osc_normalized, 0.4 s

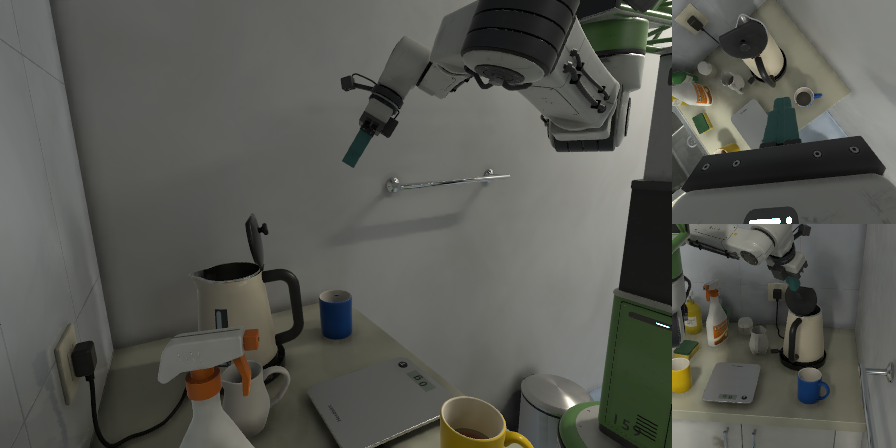R 686 -259 416, 49 -22 -84, -48 -88 -5, 0. Camera 1043 423 444, -41 -89 -21, -90 43 -4

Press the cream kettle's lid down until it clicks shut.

[0.268, 0.056, -0.110, -0.123, -0.096, 0.098, 1.00]
